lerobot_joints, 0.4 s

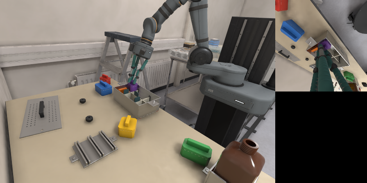R joints 57 -4 9 130 25 36 -1, 409 -342 101, 37 -1 -93, -93 0 -37, 17. Torso joints 656. Base. Camera 876 233 409, -60 -66 -45, -76 64 7
{"j1.pos": 57.4, "j2.pos": -4.1, "j3.pos": 9.4, "j4.pos": 130.3, "j5.pos": 24.9, "j6.pos": 36.2, "j7.pos": -0.6, "grip.pos": 14, "t1.pos": 655.9, "forward.pos": 0.0, "left.pos": 0.0, "turn_left.pos": 0.0}

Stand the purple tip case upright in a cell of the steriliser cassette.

{"j1.pos": 57.6, "j2.pos": -4.5, "j3.pos": 10.8, "j4.pos": 131.8, "j5.pos": 28.5, "j6.pos": 33.4, "j7.pos": -2.9, "grip.pos": 11, "t1.pos": 655.9, "forward.pos": 0.1, "left.pos": 0.0, "turn_left.pos": 0.0}
